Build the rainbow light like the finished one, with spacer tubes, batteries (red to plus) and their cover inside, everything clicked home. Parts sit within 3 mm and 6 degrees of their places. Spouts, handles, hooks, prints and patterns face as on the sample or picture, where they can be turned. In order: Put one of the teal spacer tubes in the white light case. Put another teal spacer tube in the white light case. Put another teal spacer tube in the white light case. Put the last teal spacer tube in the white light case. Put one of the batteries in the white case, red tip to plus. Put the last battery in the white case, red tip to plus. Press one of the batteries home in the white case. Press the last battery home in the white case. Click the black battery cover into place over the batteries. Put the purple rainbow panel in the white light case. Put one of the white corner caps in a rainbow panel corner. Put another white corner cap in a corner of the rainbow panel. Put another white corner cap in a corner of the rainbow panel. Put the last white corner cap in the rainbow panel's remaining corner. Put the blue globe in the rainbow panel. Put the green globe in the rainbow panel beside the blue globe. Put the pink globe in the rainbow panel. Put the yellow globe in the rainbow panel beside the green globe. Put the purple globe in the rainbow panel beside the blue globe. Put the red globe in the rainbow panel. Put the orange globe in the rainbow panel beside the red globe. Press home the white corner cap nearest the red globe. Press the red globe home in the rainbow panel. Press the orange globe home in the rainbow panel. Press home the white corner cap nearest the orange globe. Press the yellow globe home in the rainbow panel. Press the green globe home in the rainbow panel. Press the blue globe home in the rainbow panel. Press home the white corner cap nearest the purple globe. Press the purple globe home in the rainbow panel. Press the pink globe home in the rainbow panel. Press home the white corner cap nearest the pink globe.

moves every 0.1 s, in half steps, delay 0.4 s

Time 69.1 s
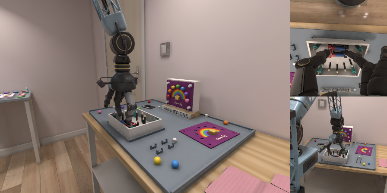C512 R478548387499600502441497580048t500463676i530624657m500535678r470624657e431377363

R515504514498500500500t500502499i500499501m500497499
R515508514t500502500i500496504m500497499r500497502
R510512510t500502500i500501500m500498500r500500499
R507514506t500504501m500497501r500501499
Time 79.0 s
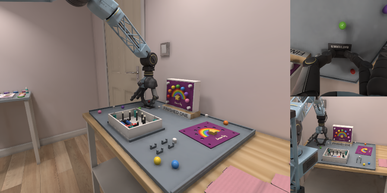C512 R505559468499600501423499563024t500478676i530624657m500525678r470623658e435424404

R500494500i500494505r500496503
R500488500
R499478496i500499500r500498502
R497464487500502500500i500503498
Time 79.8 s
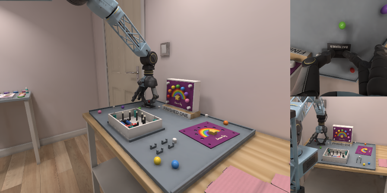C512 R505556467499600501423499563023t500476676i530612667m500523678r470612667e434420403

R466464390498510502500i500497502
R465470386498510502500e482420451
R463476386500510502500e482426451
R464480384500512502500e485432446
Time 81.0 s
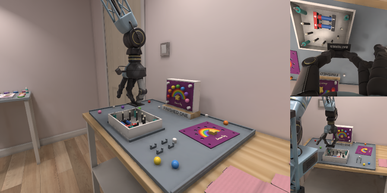C512 R487539411500600501435499576023t500476676i530610668m500523678r470611668e427378375

R492522472500502502500
R495516487
R499508496
R500504500
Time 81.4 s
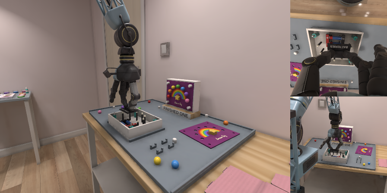C512 R481542392500600501440499580023t500476676i530610668m500523678r470611668e428374366

hold
hold
hold
hold
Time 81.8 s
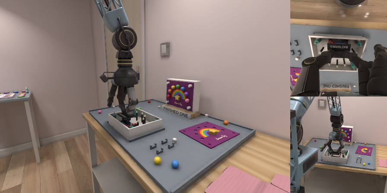C512 R480545389499600501441499580023t500476676i530610668m500523678r470611668e429375365

R500508498500502498500
R501518496i500501499r500501499
R498526498502500498500i500502499m500496499
R500528498502500498500i500502498r500502498
R498524498i500502498r500502498
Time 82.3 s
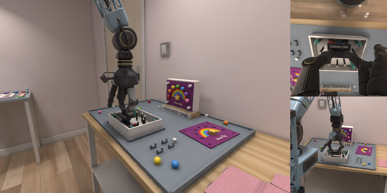C512 R480545389499600501441499580023t500476676i530610668m500523678r470611668e429375365

R500520500r500502498
R500512500t500502499i500502499r500502499
R500512500i500502499r500502499
R500518500
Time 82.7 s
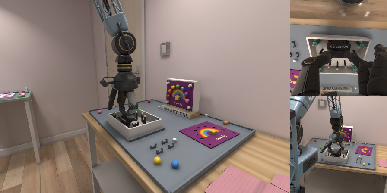C512 R480550389501600502441499581023t500476676i530612667m500523678r470612667e432379365

R500528500e509520514
R500534500e512524513
R498538502e517528508
R498540502
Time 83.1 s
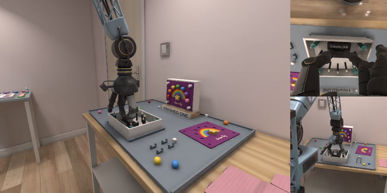C512 R480552389501600502441499581023t500476676i530614665m500523678r470614665e433380365

R498538502
R498526502
R498514500
R498506500
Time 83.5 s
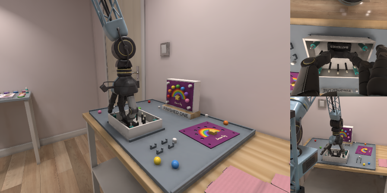C512 R480553389501600501441500581024t500477674i530615665m500524677r470615665e433381368

R500498500
R500498500
R500498500t500503500r500501499
Rm500497499
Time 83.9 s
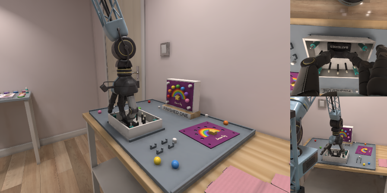C512 R480553389501600501441500581024t500476675i530615665m500523677r470615665e432381368

hold
hold
Rt500502500m500498500
Rt500499500m500499500
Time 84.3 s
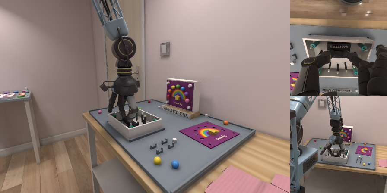C512 R480552389501600502441499581024t500476676i530615665m500523678r470615665e432380366

Rm500501500
Rt500499500
Rt500499500m500501500
Rt500498500m500502500
Rt500494500m500505500
Rt500493500i500505496m500506500r500505497
Ri500507494m500504500r500507495
Ri500508494r500506495
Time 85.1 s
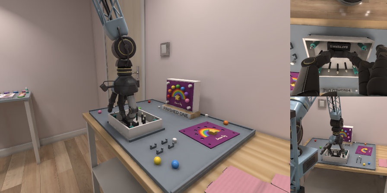C512 R480552389501600502441499581027t500474676i530615665m500525678r470615664e432380366

Ri500506496r500503497
Rr500504496
R500496500i500501499r500503497
R500488500
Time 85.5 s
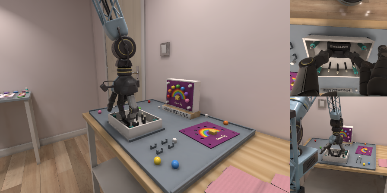C512 R480552389501600502441499581038t500468676i530621660m500530678r470621660e432380366

R502474498i500502498
R504460499r500503497
R519454496r500503497
R544460493r500506494
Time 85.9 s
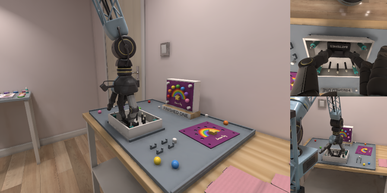C512 R480551389501600502441499581039t500467676i530623659m500530678r470619662e432380366

R576472488500502500500i500503497
R602486483500504502500
R617494480
R625502480500504500500e549556490
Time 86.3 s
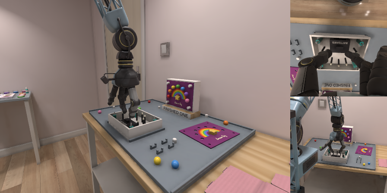C512 R484543388501600502441499581039t500467676i530623659m500530678r470618663e429375363

R627508478e551564493
R627512480498504500500e553574491
R627516478498504500500e554582487
R627518480e554590487
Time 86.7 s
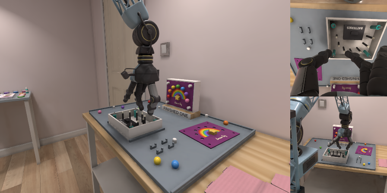C512 R507541385500600502443498582039t500467676i530623659m500530678r470619662e438383359

R623522480500504498500e552596487
R621524481
R612526481500502498500
R599526485500502498500
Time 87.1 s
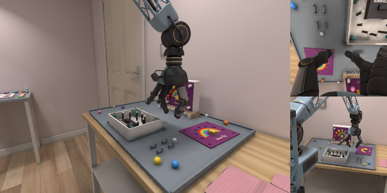C512 R533544381499600501445499584039t500467676i530622659m500530678r470619662e449400357

R580526489
R559524490498502498500
R540520494
R523514497
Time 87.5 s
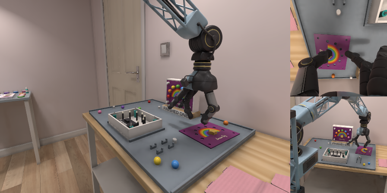C512 R556549377498600501447498585039t500467676i530622659m500530678r470619662e459423354

R510510500
hold
hold
hold
